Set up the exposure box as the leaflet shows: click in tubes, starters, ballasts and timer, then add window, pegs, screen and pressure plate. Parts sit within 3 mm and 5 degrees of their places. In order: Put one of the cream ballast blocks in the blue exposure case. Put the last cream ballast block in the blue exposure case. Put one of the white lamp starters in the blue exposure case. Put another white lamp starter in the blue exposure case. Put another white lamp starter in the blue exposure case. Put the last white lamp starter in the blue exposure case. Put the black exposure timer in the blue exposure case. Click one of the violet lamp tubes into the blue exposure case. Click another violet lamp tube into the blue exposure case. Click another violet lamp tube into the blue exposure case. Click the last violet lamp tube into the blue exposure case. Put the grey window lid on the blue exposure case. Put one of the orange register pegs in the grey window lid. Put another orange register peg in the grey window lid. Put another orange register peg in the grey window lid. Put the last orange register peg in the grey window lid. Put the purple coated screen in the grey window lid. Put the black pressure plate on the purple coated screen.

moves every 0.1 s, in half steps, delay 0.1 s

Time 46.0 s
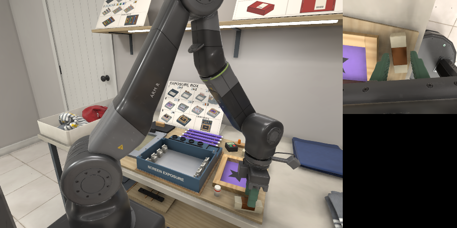C520 R560610359500600500478500403038e511473358

R497530499
R498526501
R498516501
hold
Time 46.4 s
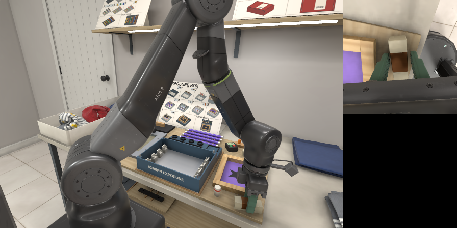C520 R560615359500600500477500403038e515476360

R497502499
R497498499500500500481
hold
R500498500
hold
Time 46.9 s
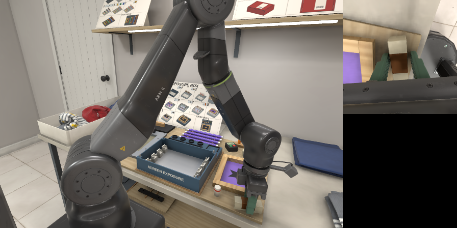C520 R560616359500600500478500403028e515476360

hold
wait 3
R498492501
R496480505
R491454517
